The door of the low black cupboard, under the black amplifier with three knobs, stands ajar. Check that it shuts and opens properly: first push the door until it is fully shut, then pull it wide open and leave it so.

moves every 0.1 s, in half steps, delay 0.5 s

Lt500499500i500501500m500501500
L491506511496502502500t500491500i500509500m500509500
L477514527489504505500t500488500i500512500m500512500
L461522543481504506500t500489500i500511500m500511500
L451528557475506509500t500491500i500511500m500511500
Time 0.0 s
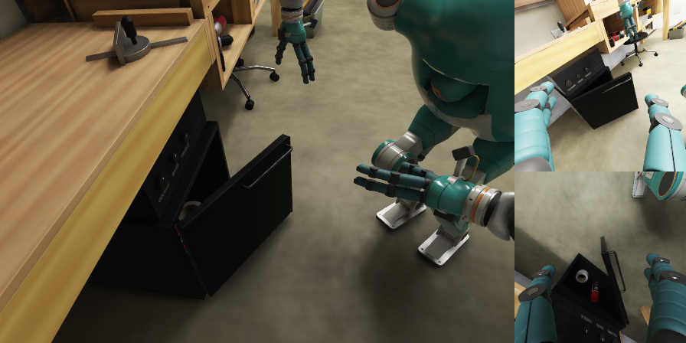C544 R515626487499600500556500417126t500425646i512574647m488574647e556536541 L551617362437523574575542551126t500575645i512426647m488426647e652641324

L448530567471508512500t500493500i500511500m500511500
L449532573469508512500t500494500i500511500m500511500
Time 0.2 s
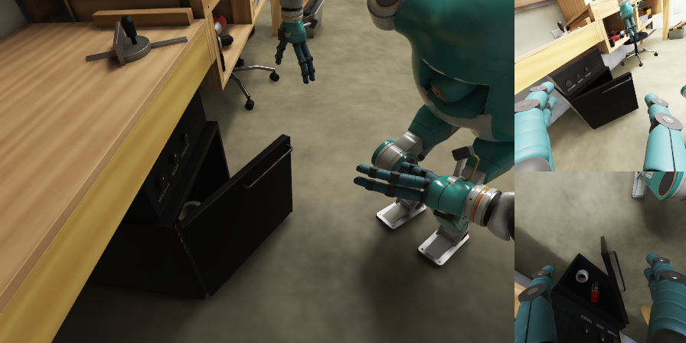C544 R515626487499600500556500417126t500425646i512574647m488574647e556536541 L550618364438524574575544549122t500570646i512431647m488431647e651641324

L447530575467508512500t500494500i500511500m500511500
L445530575467508512500t500494500i500511500m500511500
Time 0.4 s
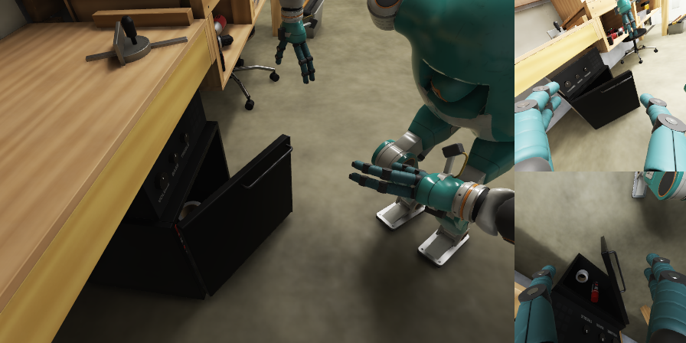C544 R515626487499600500556500417126t500425646i512574647m488574647e556536541 L546620367438527574575548545110t500564646i512437647m488437647e647641324

L442532570469508512500t500493500i500511500m500511500
L440532568469508514500t500492500i500511500m500511500
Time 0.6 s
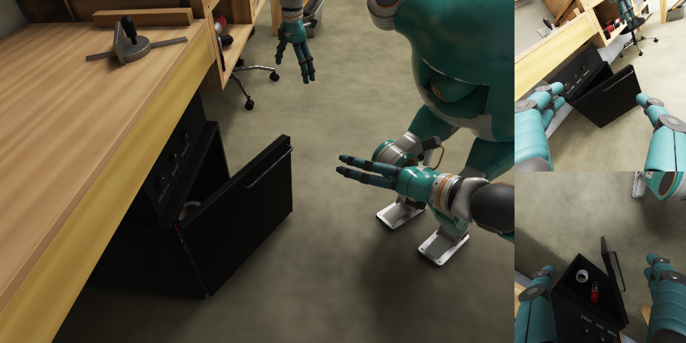C544 R515626487499600500556500417126t500425646i512574647m488574647e556536541 L539624377439534572574558535097t500559646i512445647m488445647e640641324

L438530566468508514500t500491500i500512500m500512500
L438528564467508512500t500491500i500512500m500512500
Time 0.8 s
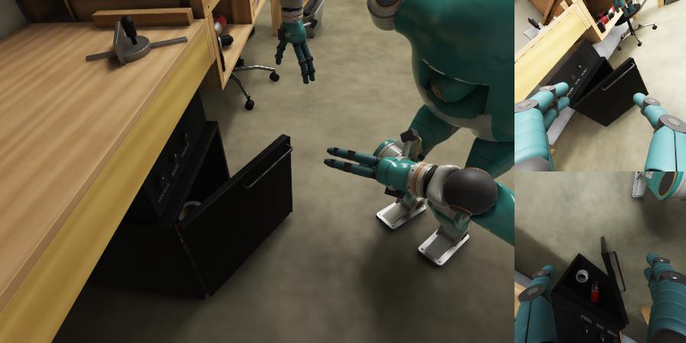C544 R515626487499600500556500417126t500425646i512574647m488574647e556536541 L535627383440538570572564527090t500556646i512449647m488449647e632641326

L437526562467508512500t500491500i500512500m500512500
L437526562468508514500t500491500i500511500m500511500
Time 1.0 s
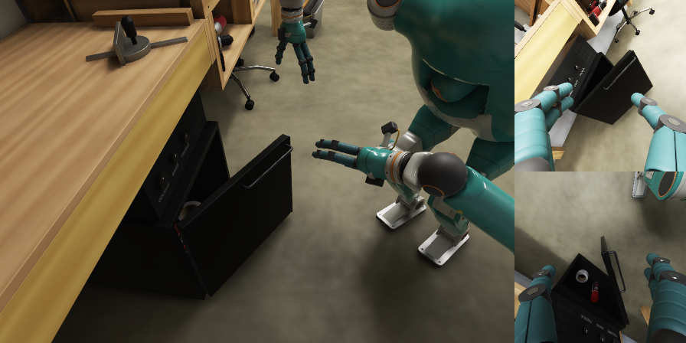C544 R515626487499600500556500417126t500425646i512574647m488574647e556536541 L527631393440544567569571515077t500552646i512457647m488457647e624641328

L435524561469508514500t500489500i500506500m500506500
L435522559469508512500t500488500i500504500m500504500
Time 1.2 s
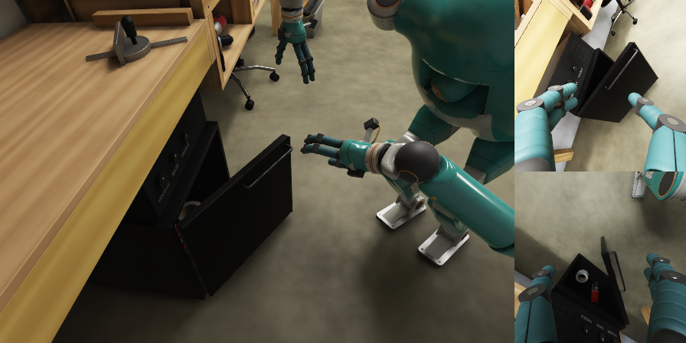C544 R515626487499600500556500417126t500425646i512574647m488574647e556536541 L521634398440548564566575506069t500548646i512462647m488462647e616640332

L437520556469508512500t500488500
L440518552471508512500t500492498i500508498m500508498
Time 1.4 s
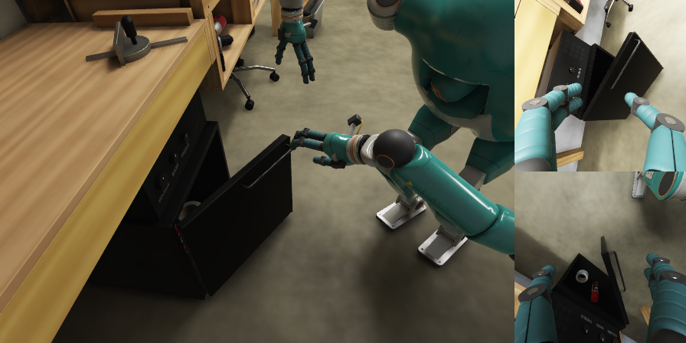C544 R515626487499600500556500417126t500425646i512574647m488574647e556536541 L514637405440553560563578495056t500543646i512469647m488469647e607638336

L449514543475506511500t500496500i500501500m500501500
L462508531481504508500t500498500
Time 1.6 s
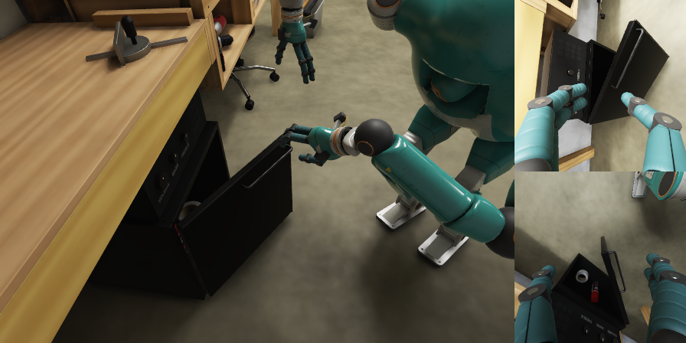C544 R515626487499600500556500417126t500425646i512574647m488574647e556536541 L507640412439556555558580483045t500537646i512475647m488475647e599636341

L476504519488502503500
Li500498500m500498500
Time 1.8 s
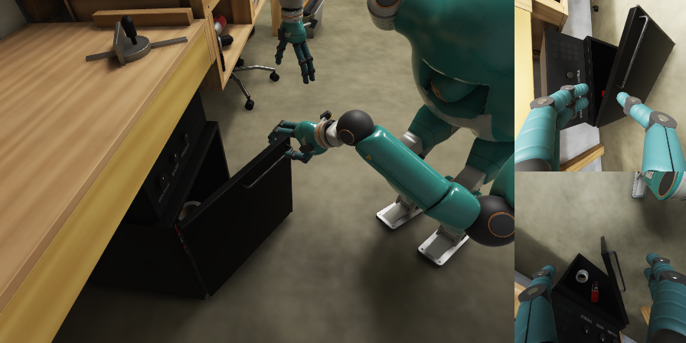C544 R515626487499600500556500417126t500425646i512574647m488574647e556536541 L500642418438560550554580472037t500530646i512476647m488476647e592633347

hold
hold
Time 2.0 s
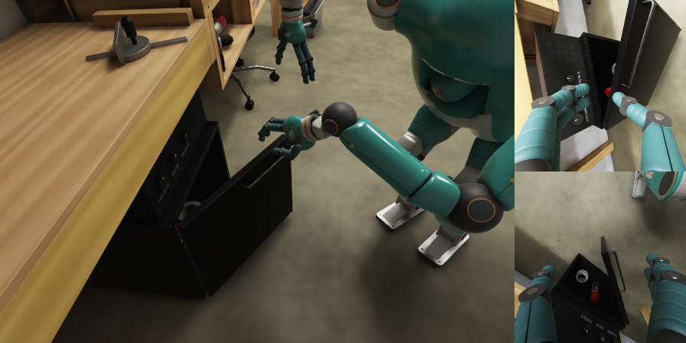C544 R515626487499600500556500417126t500425646i512574647m488574647e556536541 L494644423437562546549578463029t500526645i512479646m488479646e586630352

hold
R500504500 L500506500
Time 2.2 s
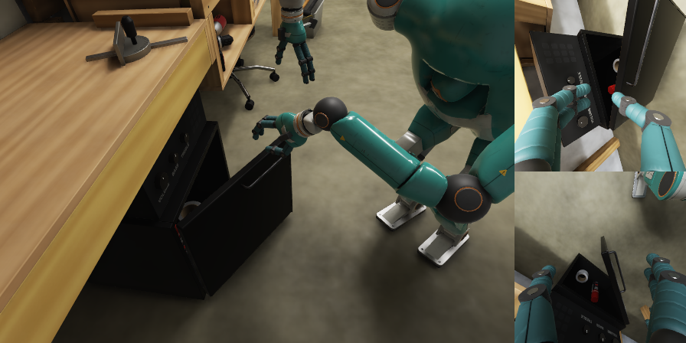C544 R515626487499600500556500417126t500425646i512574647m488574647e556536541 L491645425436563544548577458031t500525646i512477647m488477647e584629355

R500516500e501508492 L500518500e503530506
R500530500e502520488 L500532500502500500500e499552508
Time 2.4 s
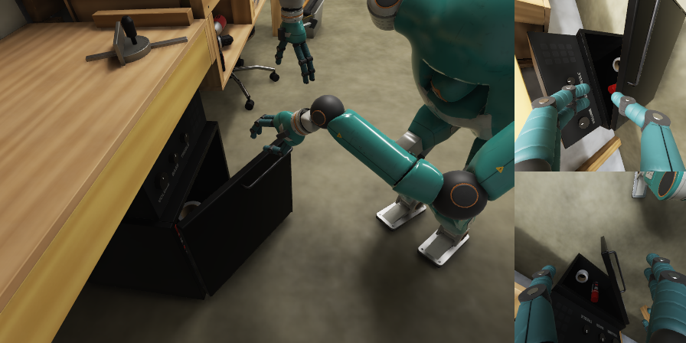C544 R515626487499600500556500417126t500425646i512574647m488574647e556536541 L491645425436563544548577458031t500525646i512476647m488476647e583628355

R498542498e503536490 L500544500e499564506
R498548498500500500500e497556504 L498548500e497564506
R500548500e494574515 L500550500e497562504
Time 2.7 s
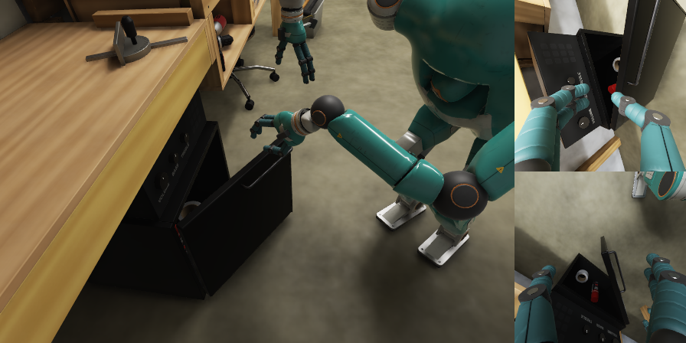C544 R515627487499600500556500417126t500425646i512574647m488574647e556536541 L491645425436563544548577458031t500525646i512476647m488476647e584629355

R500542500e498576518 L500542500e494556503
R500538500e500574518 L500538500e492552501
